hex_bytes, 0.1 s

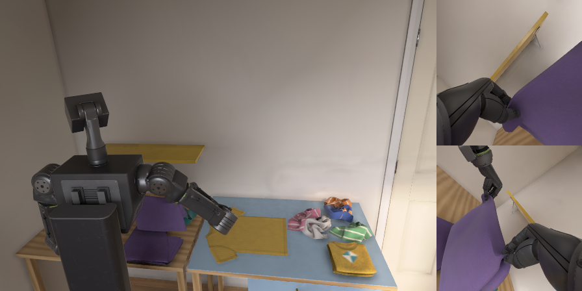R -268 845 1446, -15 89 43, -66 -42 63, 0, tips 8 36 104, 17 43 106, 4 50 105, -10 41 101, -23 40 92. L -501 846 1488, -5 82 57, -8 56 -82, 2, tips 17 -30 106, 16 -47 107, 2 -41 107, -10 -38 102, -24 -40 92. Base. Camera 1906, -2 36 93, 100 5 0

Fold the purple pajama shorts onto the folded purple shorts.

8507B3838800800800FFF800800800800800800800800800800800800800800800807877814800800800FFF800800800800800800800800800800800800800800800800800800
